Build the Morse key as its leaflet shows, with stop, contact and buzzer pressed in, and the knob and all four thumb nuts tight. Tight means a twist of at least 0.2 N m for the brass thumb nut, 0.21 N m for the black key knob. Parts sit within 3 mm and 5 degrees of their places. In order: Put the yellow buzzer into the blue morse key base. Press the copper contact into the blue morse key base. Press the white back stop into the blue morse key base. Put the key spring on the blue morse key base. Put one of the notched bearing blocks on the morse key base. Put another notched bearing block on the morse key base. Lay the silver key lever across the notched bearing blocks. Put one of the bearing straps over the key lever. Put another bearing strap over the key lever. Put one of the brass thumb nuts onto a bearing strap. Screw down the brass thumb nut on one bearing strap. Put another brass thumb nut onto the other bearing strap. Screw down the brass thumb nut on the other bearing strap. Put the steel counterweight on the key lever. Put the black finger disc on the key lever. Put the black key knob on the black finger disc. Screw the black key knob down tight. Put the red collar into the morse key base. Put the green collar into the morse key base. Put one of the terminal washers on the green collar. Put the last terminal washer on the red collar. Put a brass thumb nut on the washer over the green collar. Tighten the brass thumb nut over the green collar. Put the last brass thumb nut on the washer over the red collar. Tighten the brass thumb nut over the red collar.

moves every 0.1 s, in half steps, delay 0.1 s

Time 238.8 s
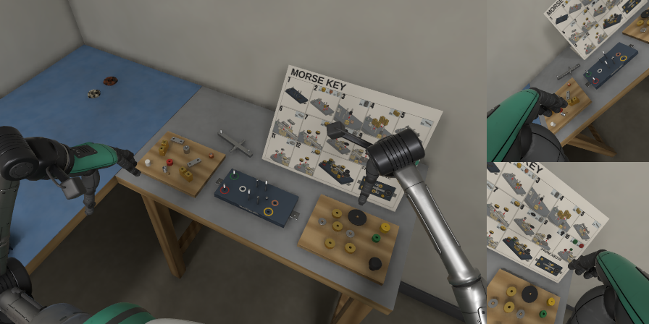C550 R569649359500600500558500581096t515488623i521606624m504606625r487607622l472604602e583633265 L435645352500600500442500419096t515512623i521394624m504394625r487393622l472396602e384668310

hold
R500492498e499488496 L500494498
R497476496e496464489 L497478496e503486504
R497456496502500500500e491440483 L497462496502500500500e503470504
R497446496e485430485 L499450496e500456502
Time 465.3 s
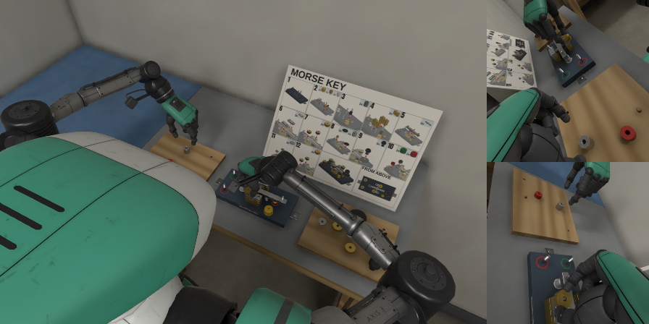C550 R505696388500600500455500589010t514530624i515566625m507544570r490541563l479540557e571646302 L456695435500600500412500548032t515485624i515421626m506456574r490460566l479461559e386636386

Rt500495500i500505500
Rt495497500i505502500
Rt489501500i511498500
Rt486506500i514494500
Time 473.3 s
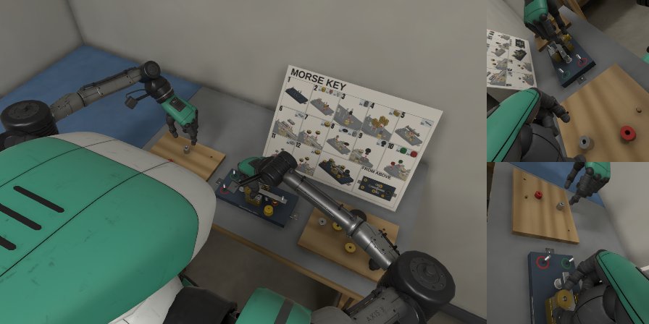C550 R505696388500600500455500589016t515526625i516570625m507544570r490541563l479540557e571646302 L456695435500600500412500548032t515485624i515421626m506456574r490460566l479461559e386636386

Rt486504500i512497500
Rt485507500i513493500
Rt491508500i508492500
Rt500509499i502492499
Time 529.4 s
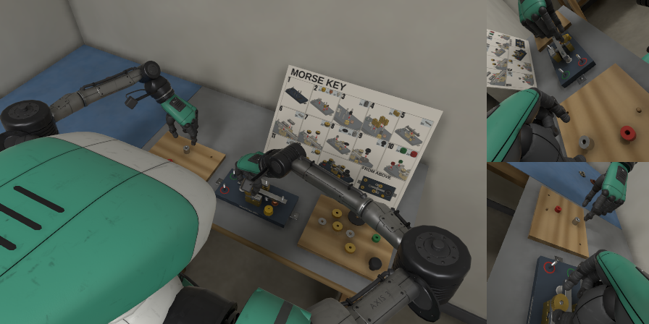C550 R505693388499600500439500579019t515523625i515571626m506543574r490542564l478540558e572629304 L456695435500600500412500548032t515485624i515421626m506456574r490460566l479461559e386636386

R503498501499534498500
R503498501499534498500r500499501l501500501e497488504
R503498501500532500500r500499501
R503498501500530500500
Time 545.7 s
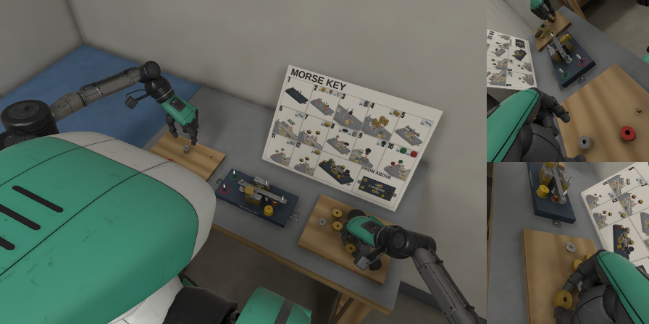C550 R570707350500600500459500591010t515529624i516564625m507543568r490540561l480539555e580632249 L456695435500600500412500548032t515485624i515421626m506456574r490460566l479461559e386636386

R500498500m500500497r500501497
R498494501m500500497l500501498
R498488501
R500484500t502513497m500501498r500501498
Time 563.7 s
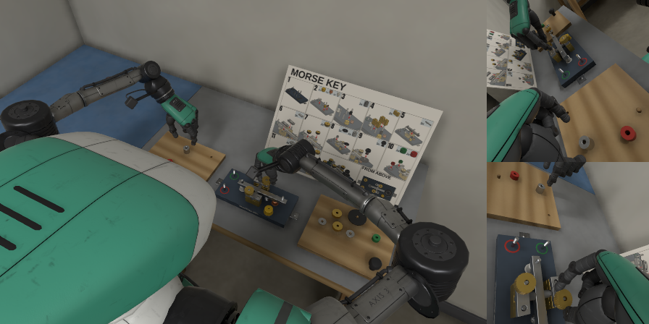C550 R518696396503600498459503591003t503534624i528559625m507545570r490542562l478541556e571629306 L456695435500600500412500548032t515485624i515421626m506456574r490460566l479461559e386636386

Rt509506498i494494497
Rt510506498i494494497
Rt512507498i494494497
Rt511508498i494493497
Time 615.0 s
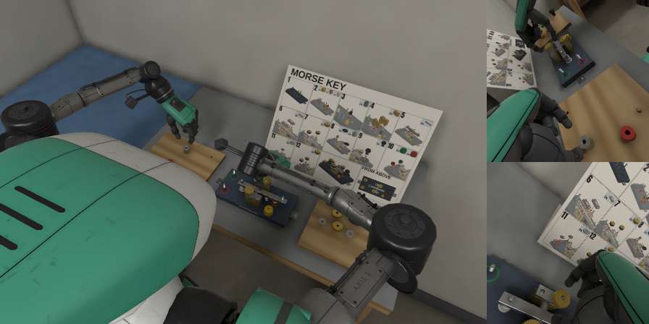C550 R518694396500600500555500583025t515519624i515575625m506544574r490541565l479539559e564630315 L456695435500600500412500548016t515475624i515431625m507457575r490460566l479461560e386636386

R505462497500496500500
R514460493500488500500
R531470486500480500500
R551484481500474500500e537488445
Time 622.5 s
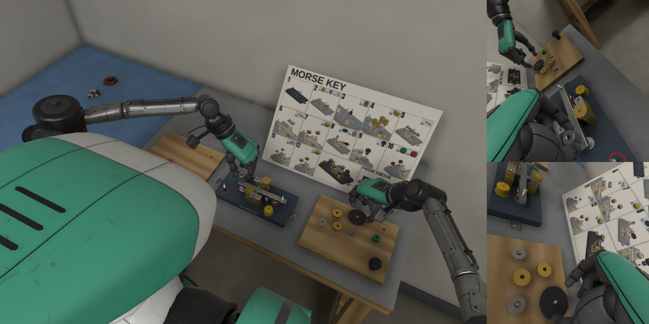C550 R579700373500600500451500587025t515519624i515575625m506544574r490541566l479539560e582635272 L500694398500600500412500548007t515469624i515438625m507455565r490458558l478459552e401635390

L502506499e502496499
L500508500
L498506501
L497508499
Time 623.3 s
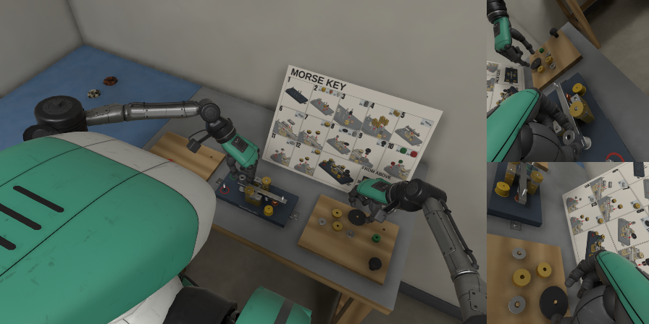C550 R579700373500600500451500587025t515519624i515575625m506544574r490541566l479539560e581634272 L501697398500600500412500548007t515469624i515438625m507455565r490458558l478459552e402636389

L499508498
hold
L499502498
L500498500
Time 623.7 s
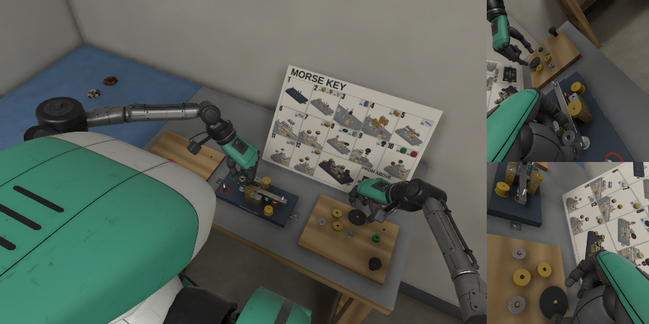C550 R579700373500600500451500587025t515519624i515575625m506544574r490541566l479539560e581634272 L501698398500600500412500548007t515469624i515439625m507455565r490458558l478459552e402637389

hold
hold
L500500500
hold
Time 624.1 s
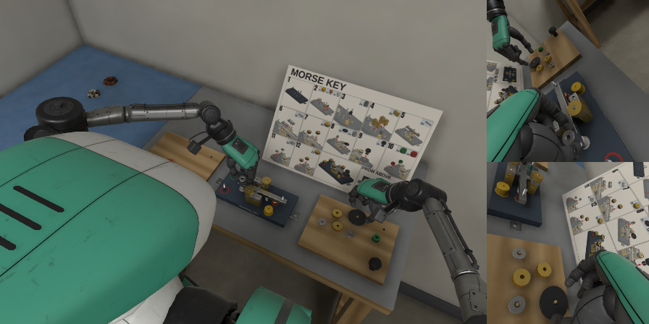C550 R579700373500600500451500587025t515519624i515575625m506544574r490541566l479539560e582634272 L501698398500600500412500548007t515469624i515439625m507455565r490458558l478459552e402637389

hold
hold
hold
hold
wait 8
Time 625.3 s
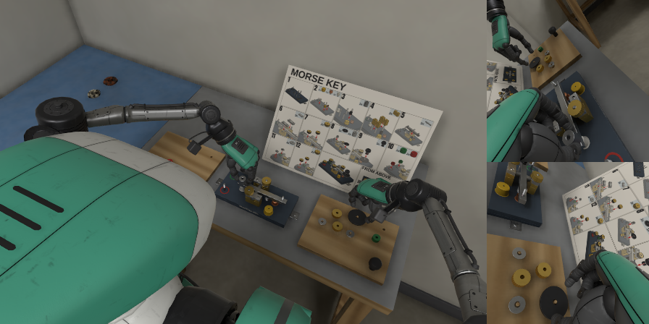C550 R579700373500600500451500587025t515519624i515575625m506544574r490541566l479539560e581634272 L501698398500600500412500548007t515469624i515439625m507455565r490458558l478459552e402637389

hold
hold
hold
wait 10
Lt502495499i501506498
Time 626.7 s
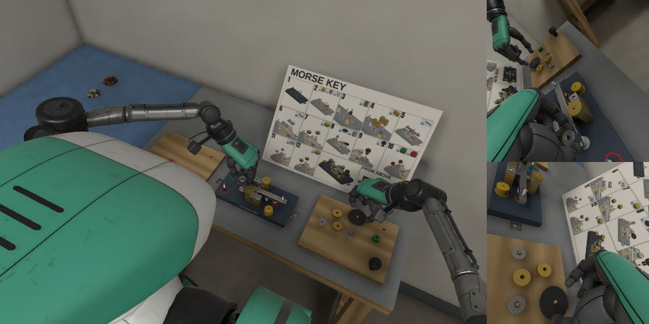C550 R579700373500600500451500587025t515519624i515575625m506544574r490541566l479539560e581634272 L501698398500600500412500548007t515469624i515439625m507455565r490458558l478459552e402637389

hold
hold
hold
hold
hold
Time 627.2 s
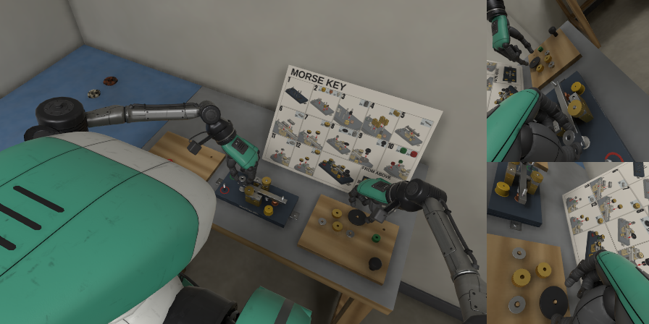C550 R579700373500600500451500587025t515519624i515575625m506544574r490541566l479539560e582634272 L501698398500600500412500548007t516469624i516439625m507455565r490458558l478459552e402637389

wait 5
Lt500494499
hold
Rt500497500i500503500 Lt500496499i501504499
Rt500491500i500509500 Lt500499500i500501500
Lt500501500i500499500
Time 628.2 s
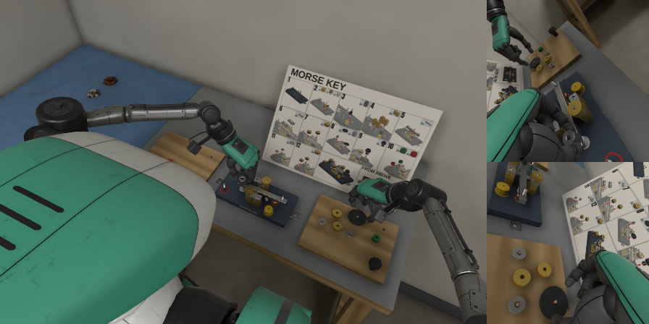C550 R579700373500600500451500587030t515516624i515578626m506544574r490541566l479539560e581634272 L501698398500600500412500548007t516469625i516439625m507455565r490458558l478459552e402637389

Ri500505500 Lt500502500
Lt500502500i500498500
Lt500503500i499497500
Lt500504500i499495500m500500502r500501502l500501501
Lm500501505r500500503l501502503
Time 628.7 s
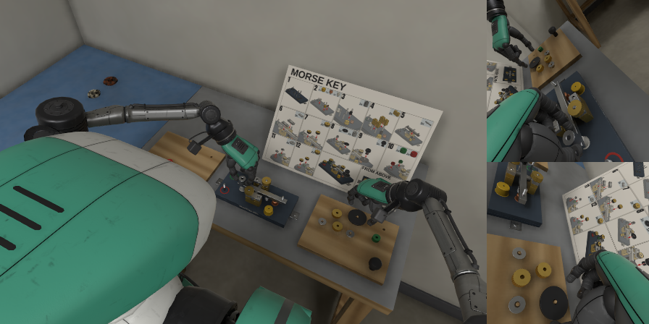C550 R579700373500600500451500587038t515510624i515583626m506544574r490541566l479539560e581634272 L501698398500600500412500548012t516473625i515436625m507455565r490458558l478459552e402637389

Li500497500m499500504r500500504l501502503
Lm499499504r500500504l501502503
Li500499500m500500502r500500503l500500502
Lm500500502r500500502l500500502
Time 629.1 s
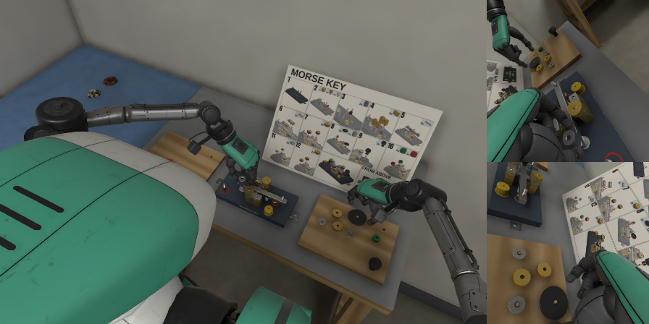C550 R579700373500600500451500587038t515510624i515583626m506544574r490541566l479539560e581634272 L501698398500600500412500548016t516475625i515431625m506455570r490459563l479462556e402637389

L499498498m500500502r500500502
L499492498m500500502l500500502
L500484500m500500502r500501501
L498468501500502500500r500501501
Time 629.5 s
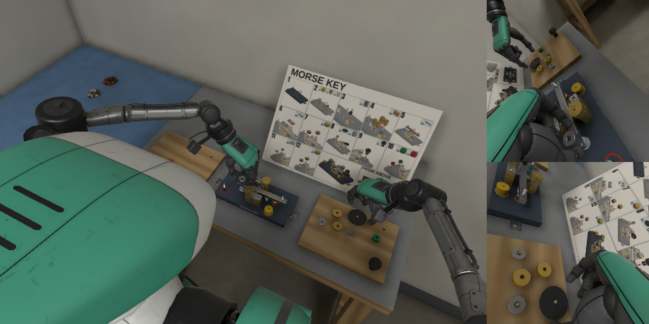C550 R579700373500600500451500587038t515510624i515583626m506544574r490541566l479539560e581634272 L501697398500600500412500548016t516475625i515431625m507456573r490459565l479461559e402636389

L493458504500504500500m500500501
L472460512500504500500
L448470522500504500500
L428484530500506500500e448492491
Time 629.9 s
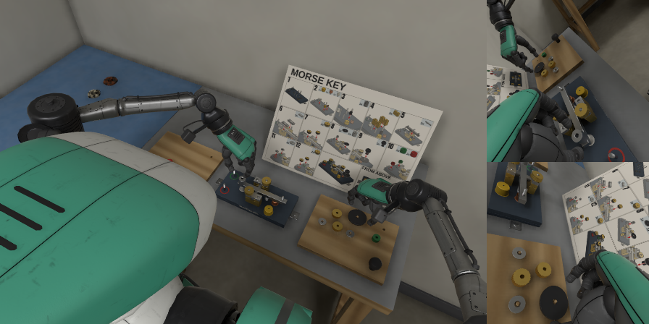C550 R579700373500600500451500587038t515510624i515583626m506544574r490541566l479539560e582634272 L495689400500600500414500550016t516475625i515431625m507456574r490460566l479461559e397634389

L415494537498506501500
R500502500 L413498536498506501500
R500504500 L415502535500506500500
R500506500 L415502535501506502500e451496483
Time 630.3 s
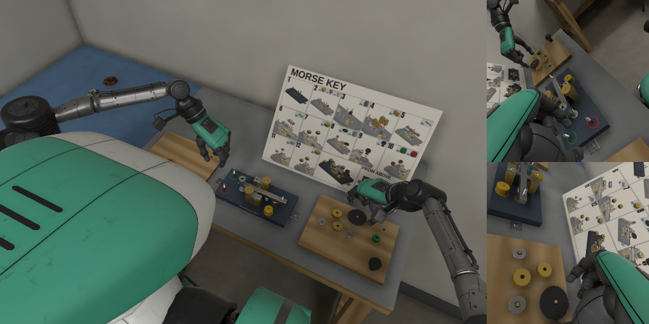C550 R579700373500600500451500587038t515510624i515583626m506544574r490541566l479539560e581635272 L476688408501600500416501554016t516475625i515431625m507456574r490460566l479461559e384634385

R499510498 L415502535499506503500
R499514498 L415502535498506501500
R500514500 L417506536500506500500
R501514502 L424510537500506500500
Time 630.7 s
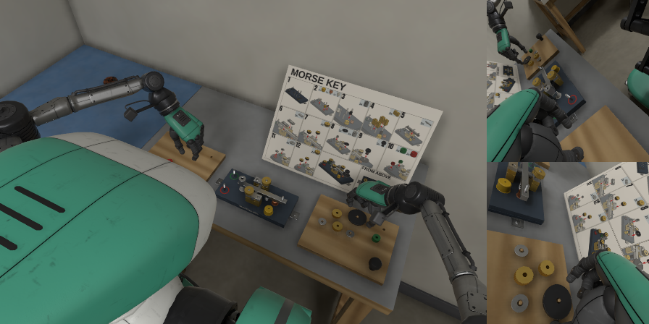C550 R579703372500600500451500587038t515510624i515583626m506544574r490541566l479539560e581636273 L458689415501600500418500558016t516475625i515431625m507456574r490460566l479461559e375634381

R500514500 L433518532
R502514499 L451524527501504502500e493500495
R502512499 L466524522501504502500
L481518515
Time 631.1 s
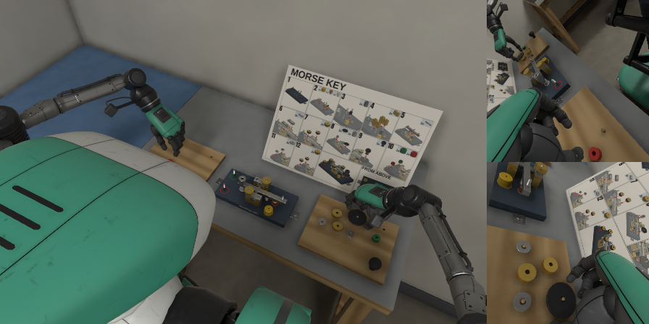C550 R579706373500600500451500587038t515510624i515583626m506544574r490541566l479539560e581636273 L446693422500600500420500560016t516475625i515431625m507456574r490460566l479461559e373634380

R499506498 L488512508
hold
L498500501
hold
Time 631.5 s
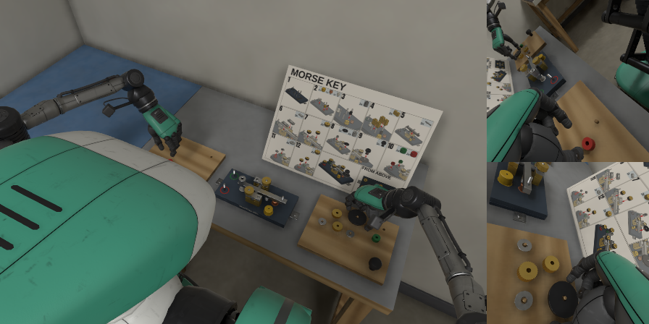C550 R579707372500600500451500587038t515510624i515583626m506544574r490541566l479539560e581636273 L445695423500600500420500561016t516475625i515431625m507456574r490460566l479461559e373635380

hold
Rt501505500i500497500
Rt501507500i500491500
Rt500506500i500490500
Rt500504500i500495500
Rt500499500i500501500
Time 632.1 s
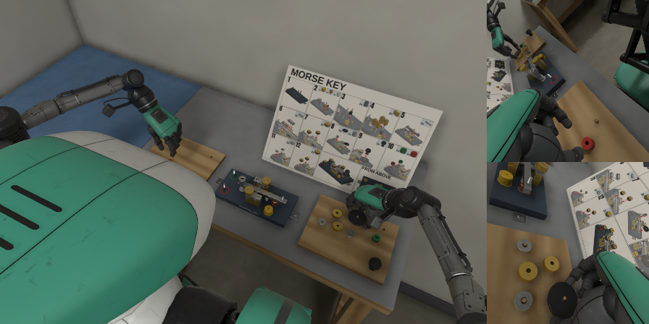C550 R579707373500600500451500587030t515516624i515577626m506544574r490541566l479539560e581636273 L445695423500600500420500561016t516475625i515431625m507456574r490460566l479461559e373635380

Rt500503500i500495499r500500499l500500499
Rt500508499i501490498m500500497r500500497l500500498
Rl501500497
Rt500508499i501490499m500500497r500500497
Rm500500497r500500497l501500497
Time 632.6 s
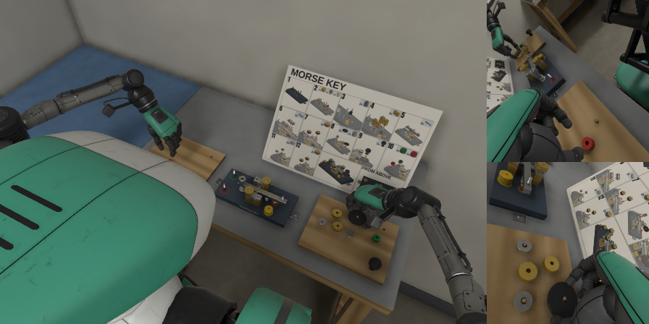C550 R579707373500600500451500587028t515517624i515576625m506544571r490541563l480539557e581636273 L445695423500600500420500561016t516475625i515431625m507456574r490460566l479461559e373635380

Rm500500497
Rm500500497r500500497l500500498
Rm500500497r500500497l500500498
hold
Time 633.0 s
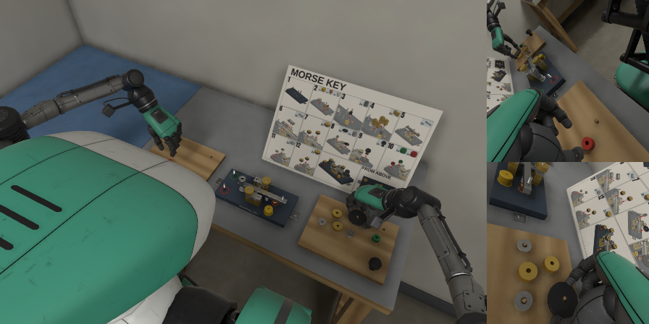C550 R579707373500600500451500587028t515517624i515577625m506544567r491540559l479539554e581636273 L445695423500600500420500561016t516475625i515431625m507456574r490460566l479461559e373635380

R500498500m500500497r499501497l500501498
R500494500
R500490500
R499490498t501508499m500501498r500501499l500501499
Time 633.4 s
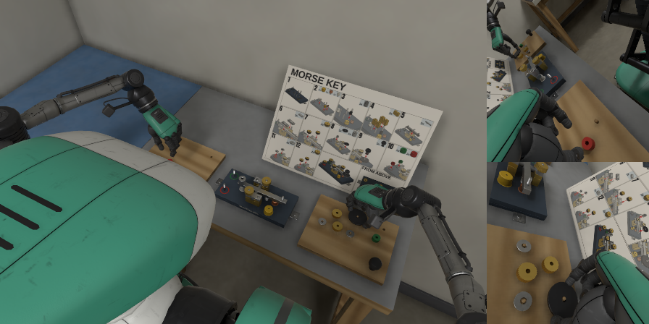C550 R579706373500600500451500587028t515517624i515576625m506544564r490541557l479540552e581636273 L445695423500600500420500561016t516475625i515431625m507456574r490460566l479461559e373635380

R499490498
R500490500
R498492501r500502499l500501499
hold
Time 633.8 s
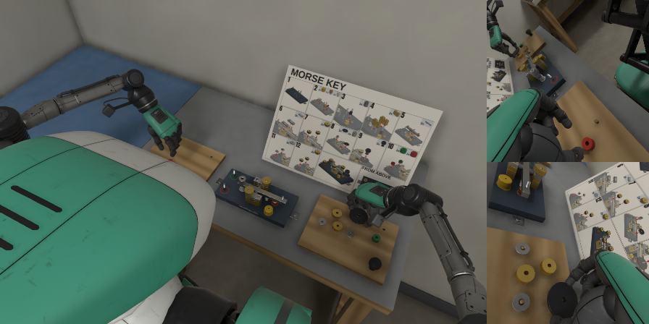C550 R579704373500600500451500587029t515517624i515576625m506545563r490542556l478541551e581636273 L445695423500600500420500561016t516475625i515431625m507456574r490460566l479461559e373635380

hold
hold
R502494499
R500488500
R499480498500502500500
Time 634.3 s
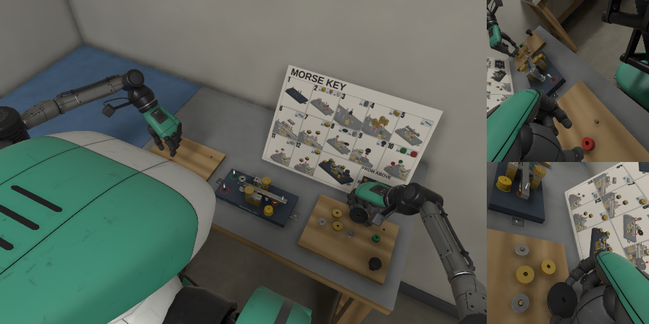C550 R579703373500600500451500587029t515517624i515576625m506545563r490543556l478542551e581635273 L445695423500600500420500561016t516475625i515431625m507456574r490460566l479461559e373635380

R499470498
R492460502500504500500
R479456504500504500500
R459466508500506500500
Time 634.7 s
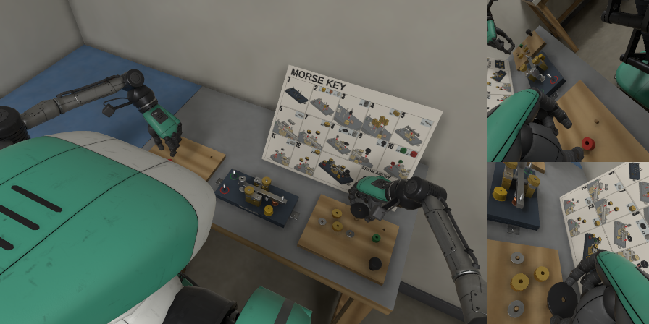C550 R577695373500600500453500588029t515517624i515576625m506545563r490543556l478542551e582633271 L445695423500600500420500561016t516475625i515431625m507456574r490460566l479461559e373635380

R440482511500506500500
R430494513500506500500
R429498514500506500500e501490515
R428500517500506500500 Le501498502
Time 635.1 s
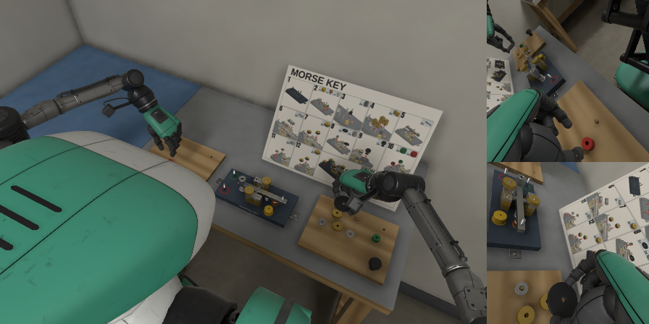C550 R563693375500600500458500591029t515516624i515576625m506545563r490543556l478542551e582631272 L445695423500600500420500561016t516475625i515431625m507456574r490460566l479461559e373635380

R428500517500506500500
R428498517501504502500
R426504513500504500500
R429500514500506500500
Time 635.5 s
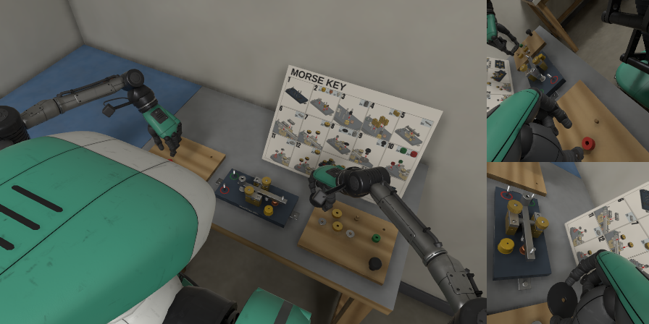C550 R547693379500600500461500592029t515516624i515576625m506545563r490543556l478542551e581630278 L445695423500600500420500561016t516475625i515431625m507456574r490460566l479461559e373635380

R431498515500506500500
R437502512500506500500
R445506511
R457510509501504502500
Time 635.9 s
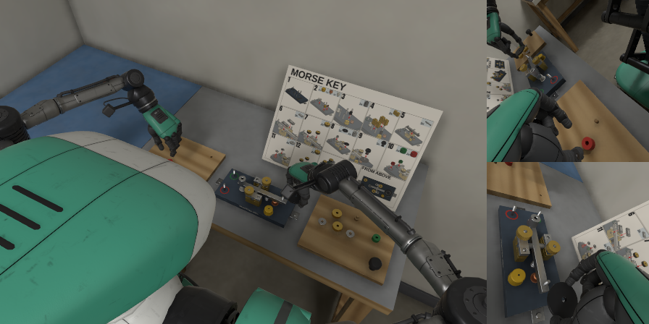C550 R533694382500600499465501594029t515516624i515576625m506545563r490543556l478542551e580630285 L445695423500600500420500561016t516475625i515431625m507456574r490460566l479461559e373635380

R471510508
R481508507500502500500
R489506506
hold
